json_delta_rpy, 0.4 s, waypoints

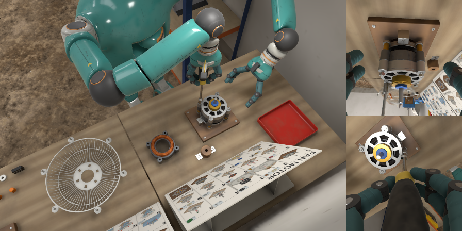R 460 -19 246, 0 0 -100, -73 -68 0, 15, tips 0 -17 145, 12 15 146, -12 16 146. L 534 111 126, -12 -56 -82, 97 -23 1, 105, tips 0 61 146, 12 -60 147, -12 -61 147. Base. Camera 777 -405 930, -37 29 -88, 66 75 -3

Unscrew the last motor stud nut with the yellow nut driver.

{"right": {"position": {"x": 0.2, "y": -0.1, "z": 8.2}, "rotation": {"roll": 0.0, "pitch": 0.0, "yaw": -6.9}, "grip": 0.01, "thumb": {"thumb_x": 0.0, "thumb_y": 21.0, "thumb_z": -10.0}, "index": {"index_x": 0.0, "index_y": -16.0, "index_z": -7.0}, "middle": {"middle_x": 0.0, "middle_y": -16.8, "middle_z": -7.0}}, "left": {"position": {"x": -0.4, "y": 0.2, "z": -0.4}, "rotation": {"roll": -0.1, "pitch": 0.0, "yaw": 0.3}, "grip": 0.84, "thumb": {"thumb_x": 0.0, "thumb_y": 1.7, "thumb_z": -0.2}, "index": {"index_x": 0.0, "index_y": -1.0, "index_z": -0.5}, "middle": {"middle_x": 0.0, "middle_y": -0.4, "middle_z": -0.6}}, "base": {"forward": -0.5, "left": -0.1, "turn_left": 0.0}}
